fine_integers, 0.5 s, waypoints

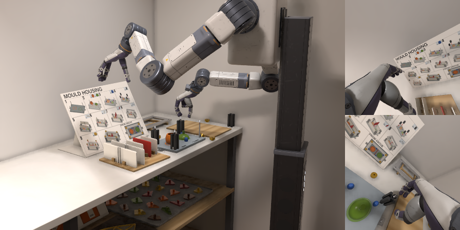R 450 -348 110, -2 -8 -100, 97 -25 0, 41, tips 15 19 124, 24 75 125, 6 75 126, -10 41 66, -21 39 60. L 624 37 341, 0 0 -100, -100 0 0, 96, tips 15 12 123, 21 -106 124, 4 -106 125, -13 -107 122, -28 -104 102. Base. Camera -284 1721 666, 35 -90 -25, -93 -36 0
44955,-34799,10989,24432,18938,-1070,4096,1466,1890,12445,2387,7454,12545,635,7518,12579,-979,4074,6582,-2141,3888,5967,62412,3680,34074,22210,-22199,-10,9600,1503,1196,12310,2111,-10564,12424,400,-10617,12531,-1256,-10692,12153,-2815,-10435,10223,0,0,0

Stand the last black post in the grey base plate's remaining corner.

33875,-48866,10191,20927,15750,-7624,4211,1473,1828,12445,2385,7489,12543,632,7569,12576,-983,4083,6528,-2137,3933,5914,62371,3667,34104,22212,-22206,-11,9600,1502,1196,12309,2112,-10563,12425,400,-10617,12531,-1257,-10692,12153,-2816,-10435,10224,-3,-8,-1
